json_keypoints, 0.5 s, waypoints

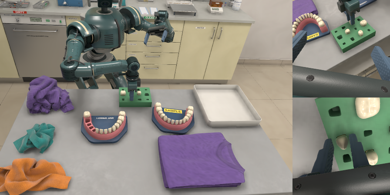R 456 -210 61, 0 1 -100, -70 71 1, 28. L 372 73 275, 36 -82 -44, -90 -18 -39, 110. Base. Camera 1112 -986 870, -45 64 -62, 77 63 8
{"right": {"points": [456.3, -210.6, 180.6, 472.9, -226.6, 60.4, 439.5, -192.5, 60.7]}, "left": {"points": [328.9, 171.4, 328.6, 313.4, 61.0, 249.8, 430.5, 84.6, 301.0]}, "base": [0.0, 0.0, 0.000]}

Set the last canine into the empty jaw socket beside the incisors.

{"right": {"points": [456.0, -210.7, 172.3, 472.9, -226.8, 52.2, 439.5, -192.7, 52.5]}, "base": [0.1, -0.1, 0.000]}
